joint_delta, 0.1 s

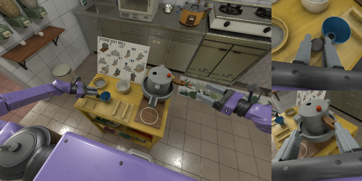R joints 71 91 98 129 139 24 -72, 477 -188 309, 51 80 -31, 84 -54 0, 70. L joints 87 98 57 101 143 43 -111, 427 413 97, 49 -62 -61, -78 -63 1, 25. Torso joints 820. Base. Head 18 56. Camera 118 22 724, 53 17 -83, 31 -95 0

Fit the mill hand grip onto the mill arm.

L499512516511475508523475 B500500500 E500500
